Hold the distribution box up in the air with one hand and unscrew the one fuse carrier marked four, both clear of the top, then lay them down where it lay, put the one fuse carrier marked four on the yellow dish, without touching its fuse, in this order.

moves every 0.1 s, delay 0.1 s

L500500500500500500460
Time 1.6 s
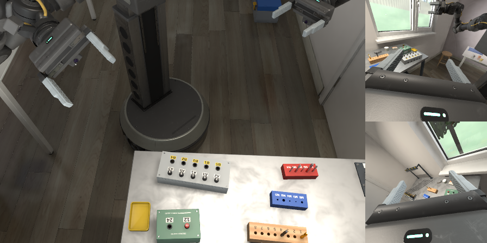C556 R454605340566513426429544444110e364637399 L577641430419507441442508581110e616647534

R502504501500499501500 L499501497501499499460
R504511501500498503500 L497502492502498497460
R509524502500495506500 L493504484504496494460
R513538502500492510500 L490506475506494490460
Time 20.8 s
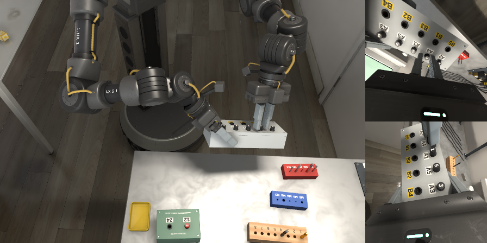C556 R533684358570564468513445418090e427664379 L553674359491583445592528527019e557639460

L500499501496537475500
L500499501495549467500
L500500501495552466500
L501499501495551466500
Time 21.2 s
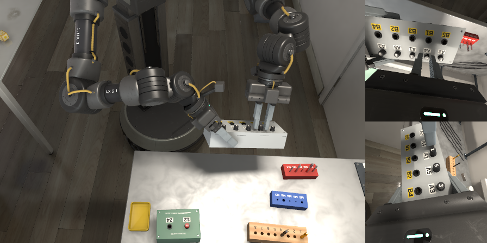C556 R533684358570564468513445418090e427664379 L553674359492583445597494478019e561633459

L500499501495551466500
L499499500495551465500
L500499500495551465500
L500499501495551466500
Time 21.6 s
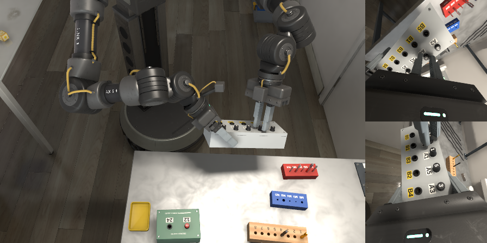C556 R533684358570564468513445418090e427664379 L553674359493583445550455426019e563627459

L500499501495551466500
L500499501495552465500
L500499501495551466500
L500499501495551466500
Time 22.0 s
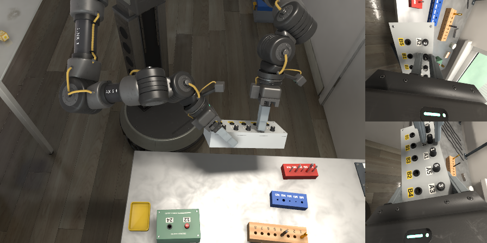C556 R533684358570564468513445418090e427664379 L553674359493583444468445423019e564622459

L500499500495551466500
L500499500495551465500
L500499500495551465500
L499499501495551465500
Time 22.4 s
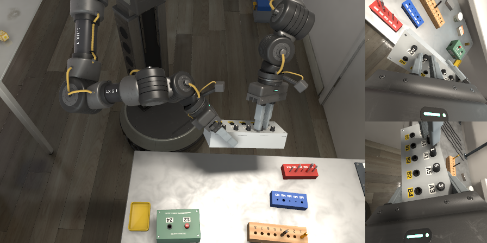C556 R533684358570564468513445418090e427664379 L553674359493583444409472470019e565617458

L499499501495551466500
L500499501495551466500
L500499501495548468500
L500499501497533479500
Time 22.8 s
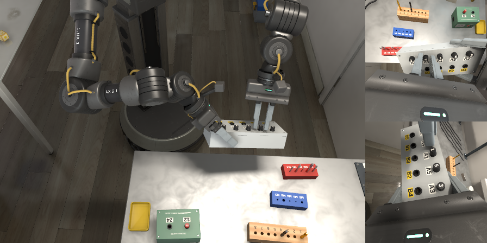C556 R533684358570564468513445418090e427664379 L553674359492582444409517537019e566613459

L500500501499514491500
hold
L500500500500500500481
hold
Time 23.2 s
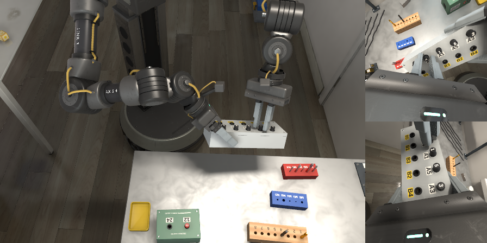C556 R533684358570564468513445418090e427664379 L553674359492582444422529555019e566611459

L500499501
hold
hold
hold
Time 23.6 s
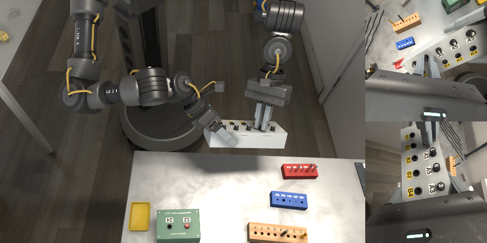C556 R533684358570563468513445418090e427664379 L553674359492582444422529555011e566611459

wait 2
L500499500501480513500
L500499500503461526500
L500499501505449534500
L500499501505449535500
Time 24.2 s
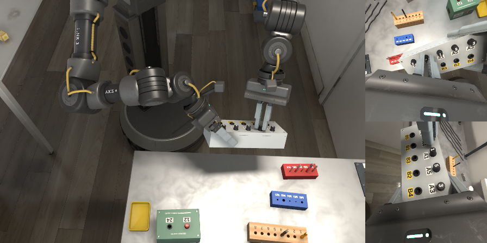C556 R533684358570563468512444418090e426664379 L553674359492582444404509527011e566615459

L500499501505449535500
L500500501505449534500
L500499501505448534500
L499499501505448534500
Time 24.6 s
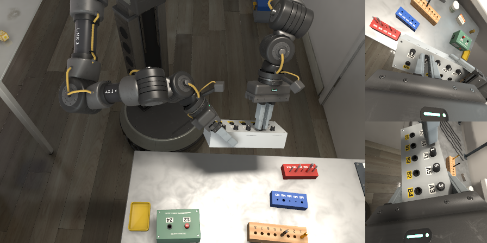C556 R533684358571563468513445418090e426664379 L554674359493583444416465459011e565619459

L499499500505449535500
L499499500505449535500
L499500501505449535500
L499499501505449534500e496516501
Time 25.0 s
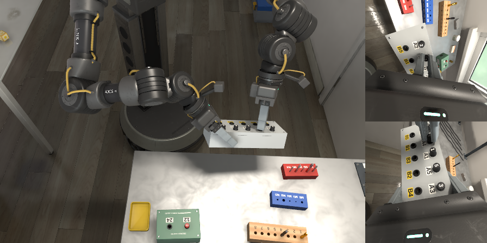C556 R533684357571563468512445418090e426664379 L554674359493583444483444419011e564624459

L499499501505449535500
L499499500505449535500
L498499500505449535500
L498499500505449535500
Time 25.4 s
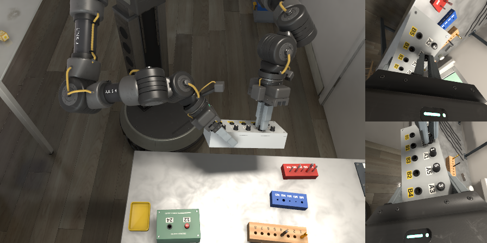C556 R533684357570563468512445417090e426664380 L554674359493583445562461432011e562630459

L499498500505450534500
L499498500505449535500
L499498500505449535500
L499499500504451533510
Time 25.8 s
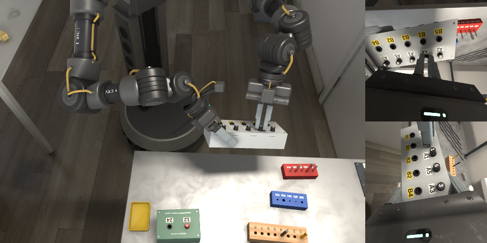C556 R533684357570563467511445417090e426664380 L553674359492583445599503490011e559636460

L499498500502468521508
L500498500501486510500
L500498500500498502500
L500499501499503498500
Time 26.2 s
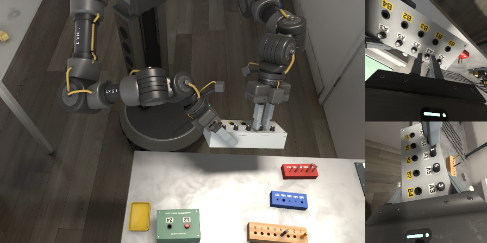C556 R533684358570564468513445418090e427664379 L553674359491583445592528527019e557639460

L499499501497520486500
L500500501496538474500
L501499500495549467500
L500500501496551466500
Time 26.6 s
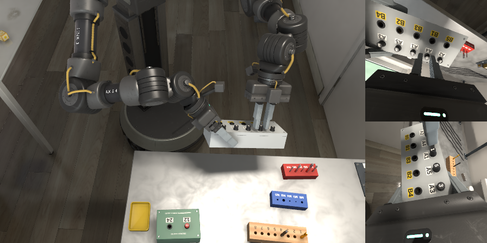C556 R533684358570564468513445418090e427664379 L553674359492583445600506495019e560635460

L500500501495551466500
L500499501495552465500
L500499501495552465500
L500498501495551466500
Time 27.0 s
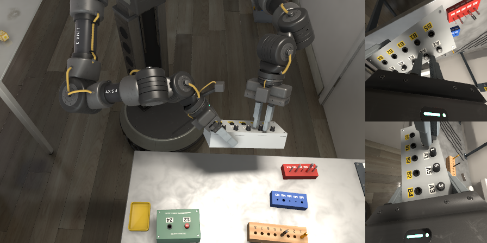C556 R533684358570564468513445418090e427664379 L553674359492583445566463435019e562628459

L500500501495551466500
L500500500495551466500
L500499500495551466500
L500499501495551465500
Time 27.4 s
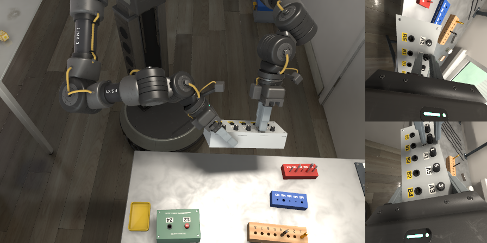C556 R533684358570564468513445418090e427664379 L553674359492583444489444418019e563623458

L500499501495551465500
L500499501495551465500
L500499500495551466500
L500499501495552466500
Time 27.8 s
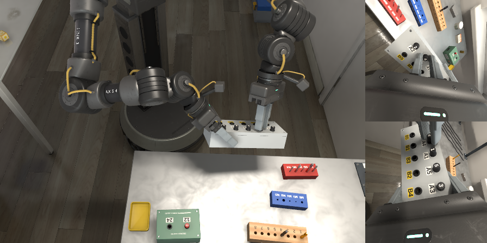C556 R533684358570564468513445418090e427664379 L553674359493583444419462454019e565619458

L499500501495552466500
L500499501494551466500
L499500501495551465500
L500499500495548467500
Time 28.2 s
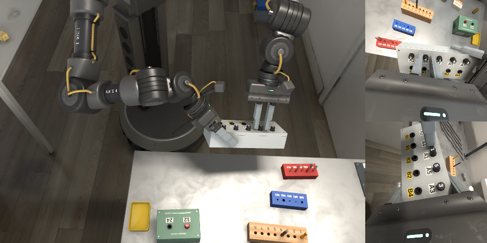C556 R533684358570564468513445418090e427664379 L553674359492582444402505521019e566614459

L499499500497533478500
hold
hold
L501499501500500500481
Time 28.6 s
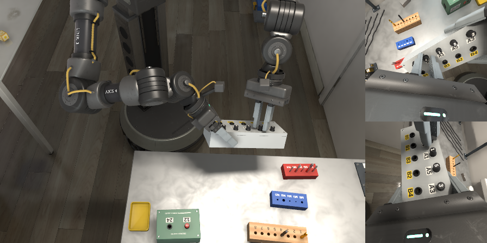C556 R533684358570564468513445418090e427664379 L553674359492582444422529555019e566612459

hold
hold
hold
hold
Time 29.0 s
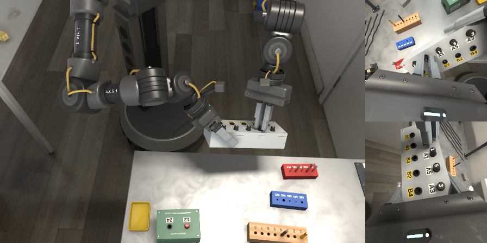C556 R533684357570563468512445418090e427664379 L553674359492582444422529555011e566612459

hold
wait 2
L500499500501480513500
L500499500503461526500
L500500501505450534500
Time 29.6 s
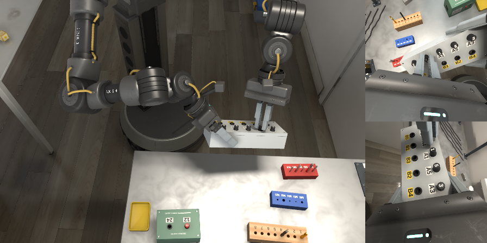C556 R533684357570563468512444418090e427664379 L553674359492582444407515534011e566614459

L500500501505449534500
L500500501505448535500
L499499500505449535500
L499500501505449534500
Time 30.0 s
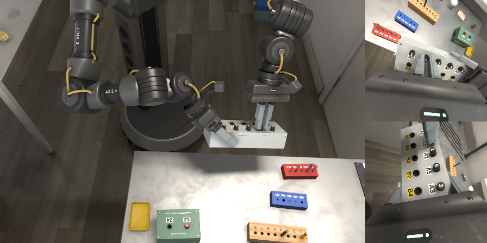C556 R533684358570563468513445418090e426664379 L554674359492582444411469467011e565618459

L499499500505448534500
L499500501505449534500
L499499500505449535500
L499500501505449535500
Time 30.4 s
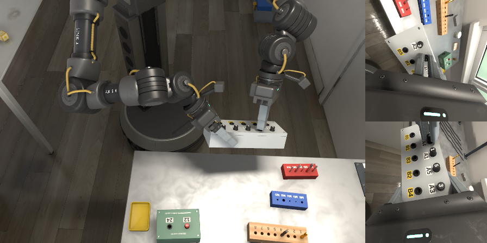C556 R533684357570563468512445418090e426664379 L554674359493583444473445421011e564623459

L499499500505449534500
L498499501505449534500
L498499500505449534500
L498499500504449535500
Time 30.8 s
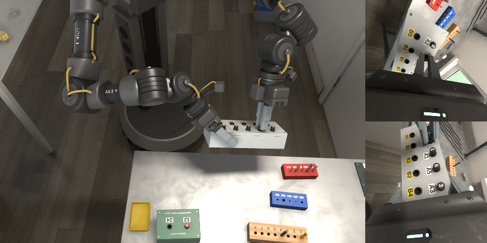C556 R533684357570563468512445417090e426664379 L554674359493583445553456427011e563627459

L498499500505449535500
L499499500505449535500e492520502
L499498500504452532500
L499498501503468521500
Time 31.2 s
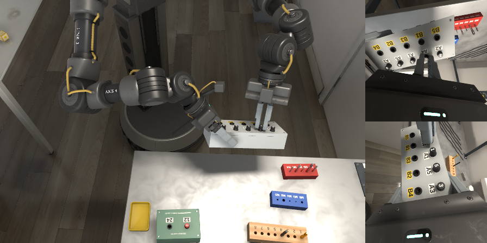C556 R533684357570563468512445418090e426664380 L553674359492583445598497480011e560635459

L499496501501486509500
L499495502
L500495502
hold
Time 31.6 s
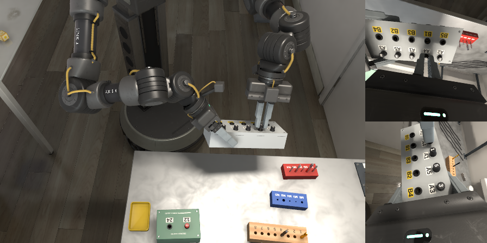C556 R533684357571563468512444418090e426664380 L553673360492583445600505493011e559636460

hold
L499498500499500500500
hold
hold
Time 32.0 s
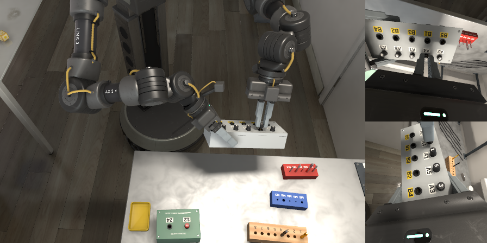C556 R533684357571563467511444418090e426664380 L553673360492583445600505493011e559636460

hold
L500497501
L500495503
L501490506
L501487508
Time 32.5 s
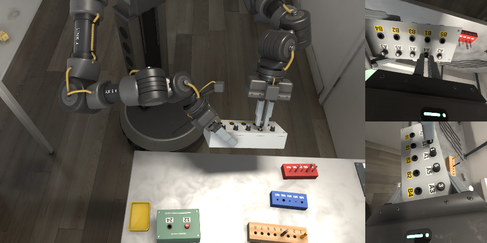C556 R533684358570563468512445418090e426664380 L553671361492583445600505493011e560637460

L502484511
L502483513500501499500
R497499499501501499500 L502486512501504496500
R493501498503502499500 L501491509501507493500
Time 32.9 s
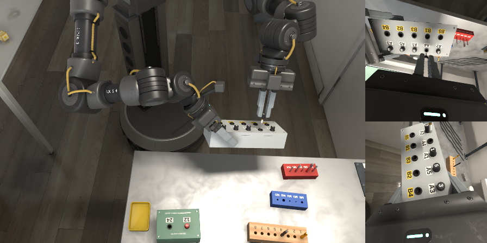C556 R533684358570564468513445418090e426664379 L554665365493583445600503491011e561636460

R485505495507503497500 L499499505501510489500
R477509493511504496500 L499505502501512486500
R468514490514506495500 L499509500501514484500
R462516488517508495500 L499509500501514484500
